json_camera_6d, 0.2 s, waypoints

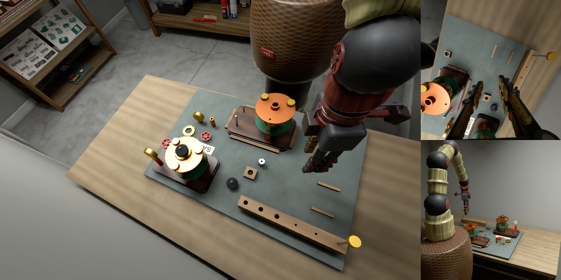R 235 40 465, 18 48 86, -5 88 -48, 38. Base. Camera 668, -19 -49 -85
{"arm": {"position": [0.235, 0.040, 0.465], "rotation": [0.983, -0.045, -0.179, -0.048, 0.876, -0.481], "gripper": 0.038}, "base": [0.000, 0.000, 0.000]}

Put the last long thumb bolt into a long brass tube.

{"arm": {"position": [0.242, 0.060, 0.452], "rotation": [0.976, -0.189, -0.104, 0.111, 0.854, -0.508], "gripper": 0.038}, "base": [0.000, 0.000, 0.000]}
